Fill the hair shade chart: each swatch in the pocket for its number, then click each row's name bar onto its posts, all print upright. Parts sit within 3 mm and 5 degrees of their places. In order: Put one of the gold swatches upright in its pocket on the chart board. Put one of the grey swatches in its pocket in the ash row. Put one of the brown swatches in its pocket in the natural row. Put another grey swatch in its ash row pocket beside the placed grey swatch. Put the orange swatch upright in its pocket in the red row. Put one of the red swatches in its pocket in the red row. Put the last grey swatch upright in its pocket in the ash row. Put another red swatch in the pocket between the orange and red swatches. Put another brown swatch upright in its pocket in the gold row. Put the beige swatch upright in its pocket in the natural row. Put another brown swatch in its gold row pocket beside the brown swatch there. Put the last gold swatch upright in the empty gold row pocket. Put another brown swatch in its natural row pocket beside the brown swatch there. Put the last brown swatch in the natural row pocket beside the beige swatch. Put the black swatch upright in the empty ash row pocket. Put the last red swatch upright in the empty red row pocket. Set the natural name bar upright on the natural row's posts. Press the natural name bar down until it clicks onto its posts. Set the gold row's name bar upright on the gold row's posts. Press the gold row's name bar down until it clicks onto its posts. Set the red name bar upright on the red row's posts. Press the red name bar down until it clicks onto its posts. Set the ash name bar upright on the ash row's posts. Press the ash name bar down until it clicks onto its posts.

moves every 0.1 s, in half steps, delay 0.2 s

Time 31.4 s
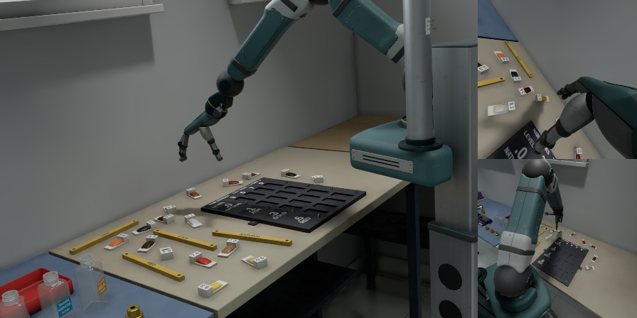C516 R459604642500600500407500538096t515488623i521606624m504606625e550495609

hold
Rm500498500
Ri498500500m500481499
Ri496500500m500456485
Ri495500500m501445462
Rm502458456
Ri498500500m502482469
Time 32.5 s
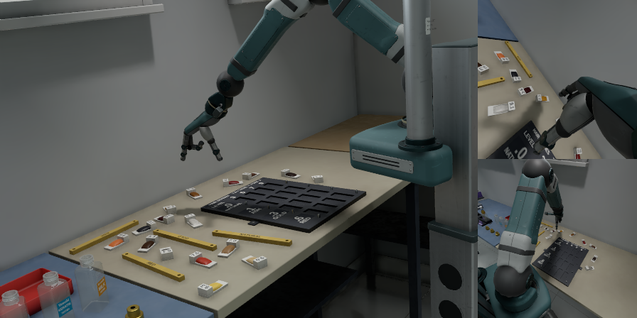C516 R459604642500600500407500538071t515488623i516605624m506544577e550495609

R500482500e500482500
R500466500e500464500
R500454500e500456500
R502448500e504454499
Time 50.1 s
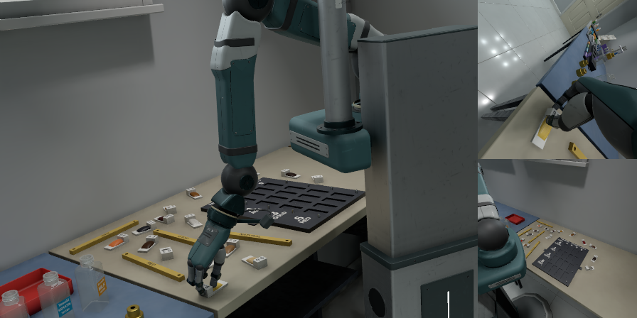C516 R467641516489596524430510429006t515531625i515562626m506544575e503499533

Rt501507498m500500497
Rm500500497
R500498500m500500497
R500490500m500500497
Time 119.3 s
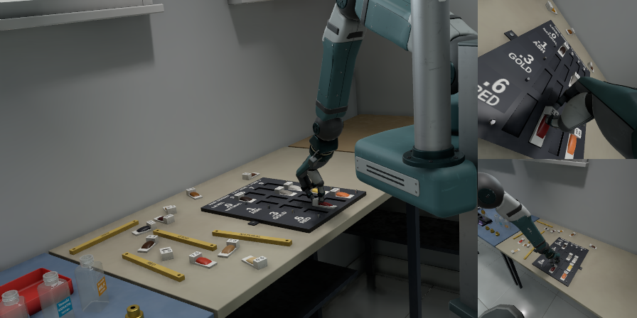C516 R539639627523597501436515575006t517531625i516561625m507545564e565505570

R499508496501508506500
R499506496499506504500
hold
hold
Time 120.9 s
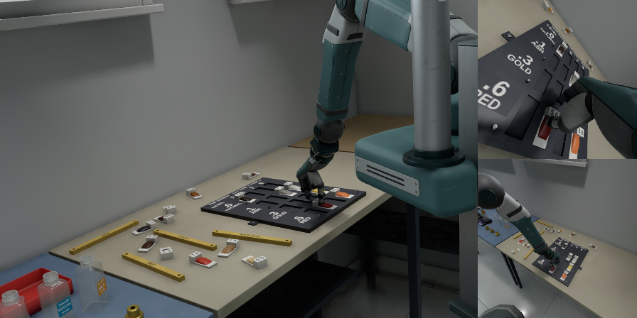C516 R538639627520598500439513578010t515529624i516564625m507545564e564505570

R500476498t500496500i500502500
R487474493502500502500t500494500i499505500m500499504
R471480483503500505500i499505500m500500506
R451486471503498507500t500498500i499504500m500500506
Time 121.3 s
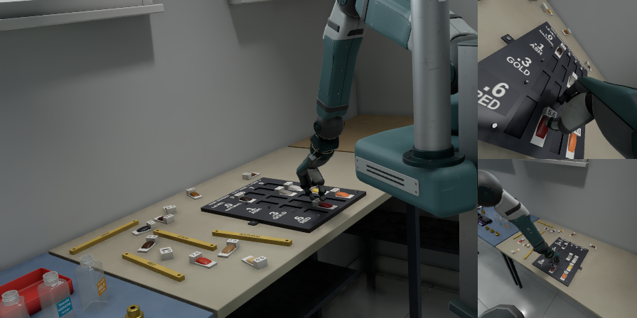C516 R537635625519598501438511578016t515524624i515567625m507544566e564502569

R433490461502496509500i500502500m500500502
R418494452503496513500m499500502
R407494447503496515500m499500502
R402496444501494515500
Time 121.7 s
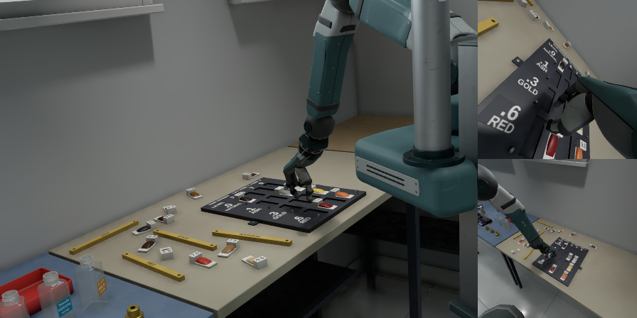C516 R521633617511599504436504576019t515523624i515570625m506544571e558500564

R400498444501494515500m500500502
R400498444501494516500m500500502
R400498442501494516500
R402500442499494516500
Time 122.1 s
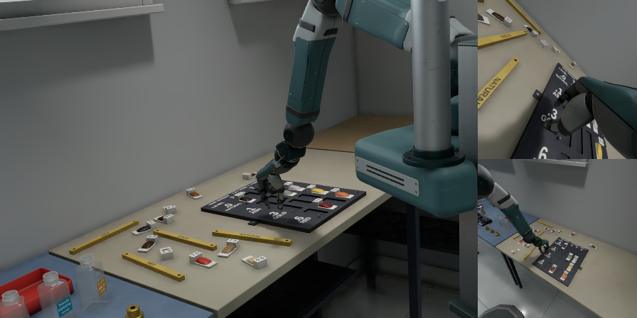C516 R502633606501600504432497574019t515523624i515571625m506544573e547501557

R402500444499494516500m500500501
R400500444499492516500
R402502442497492514500
R402502440495494513500
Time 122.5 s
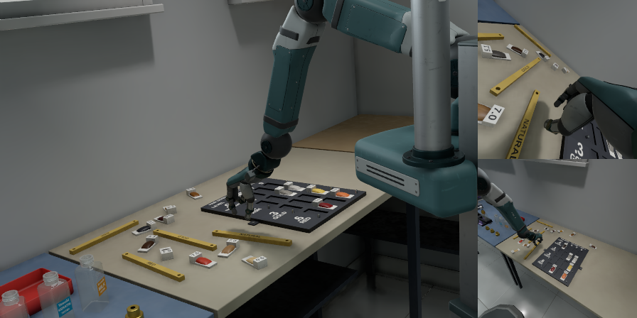C516 R480633594489599503430490570019t515523624i515571625m506543574e537504550

R405504439495494515500
R405504439497492516500
R407504439495492513500
R415504441496494511500
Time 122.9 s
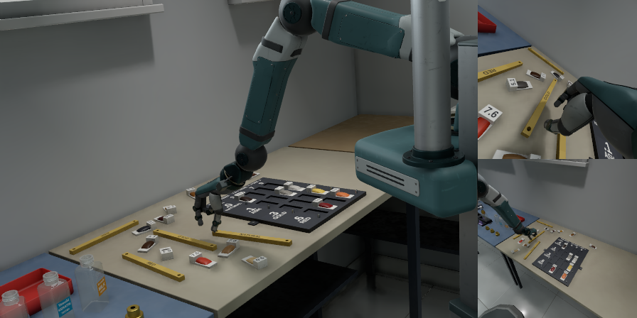C516 R459633582479598499427485567019t515523624i515571625m506543574e529510542

R427506447496494511500
R445508460496496509500
R461506471497498505500
R477504483
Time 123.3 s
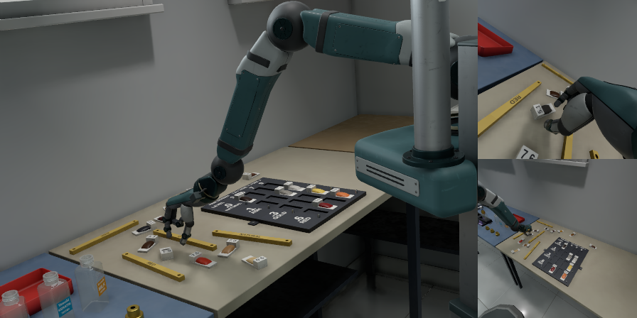C516 R442635571472596495426482564019t515523624i515571625m506543574e523516536

R490504492500498502500
hold
hold
hold
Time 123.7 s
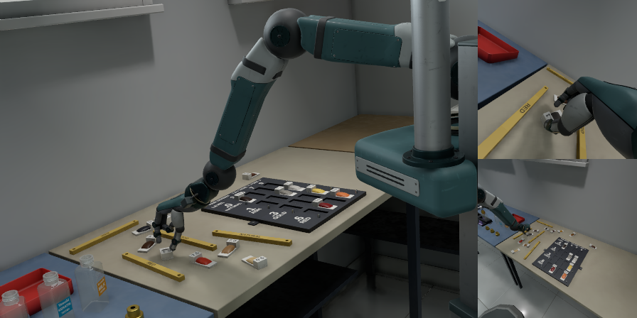C516 R439636568471595494425481564019t515523624i515571625m506543574e522518535

R500512500
R500526498t501505500i500495500
R500526498
R500518500t500505500i500495500
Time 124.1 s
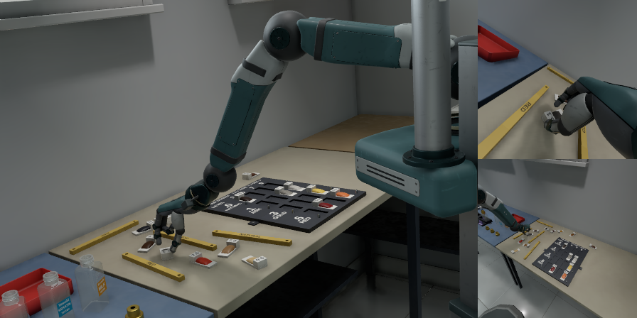C516 R439639568471595494425481564016t515525624i515569625m506543574e521521535

R500510500t500504500i500495500
Rt500504500i500495500
Rt500504500i500495500
Rt500499500i500498500
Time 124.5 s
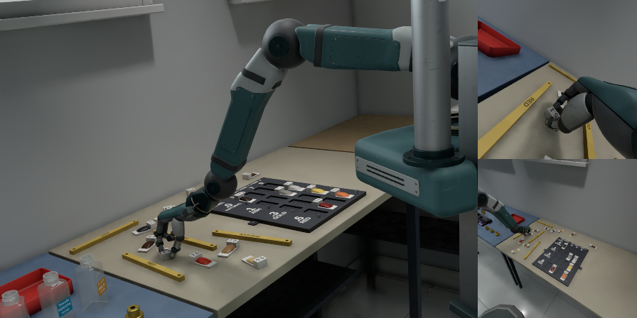C516 R439641568470595494425481564009t515530625i515564626m506544574e521523535

Rt500503499i500495499m500500499
Rt500506498i501493498m500500497
Rt500505499i500496499
Rt500506499i501495499m500500497
R500498500m500500497
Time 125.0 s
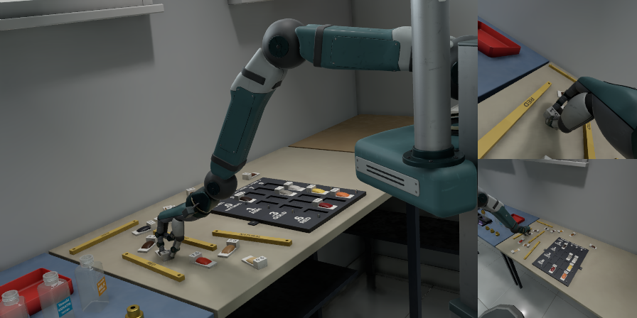C516 R439641568470595494425481564008t515530624i515562626m506544572e521523535

R500490500m500500497
R500480500t500504499m500500497
R503472495506492493500t501504499
R506466489510484482500
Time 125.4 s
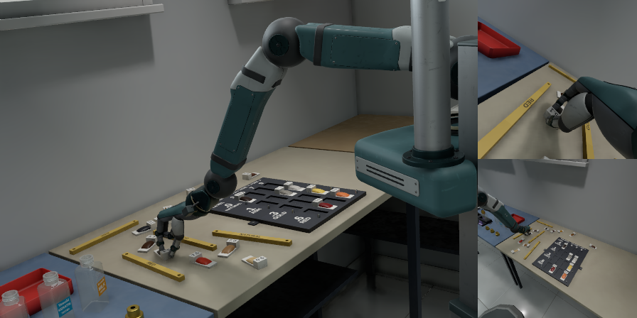C516 R439638568471596494425481563007t515530624i516562626m506544568e521521535

R511468480515470468500
R515472470519458459500
R518478465522448454500
R521482461521438449500t501505499
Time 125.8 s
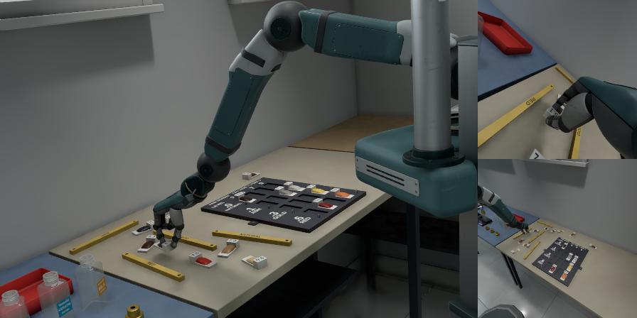C516 R443632563496600503408496539007t515530624i516562626m506544567e522512532

R523486460519434449500t501506498i500495498
R525490460516432452500t502507498i501493498m500500499
R525492460512430454500t502508498i501492498m500500498
R527496461510428455500
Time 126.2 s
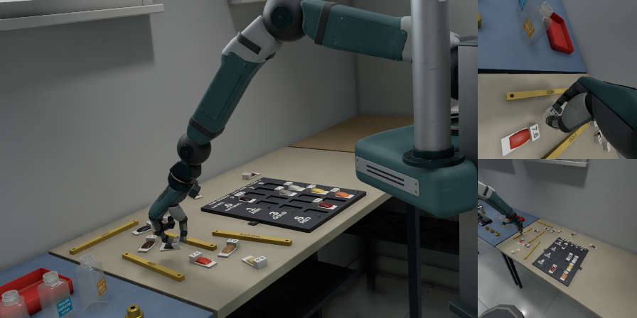C516 R449629555526594523405529492007t515531624i516562626m506544567e522509528

R528498463505426458500t501508499
R530500464501426459500m500501499
R534502464496424460500
R534502466492424461500
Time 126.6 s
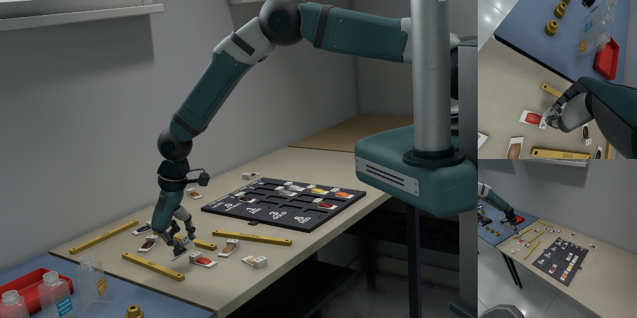C516 R456628548535582544437556446007t515531625i516562626m506544565e519512523

R533502468488426463500
R535504469483426464500
R537504469479426465500
R537504471474426468500
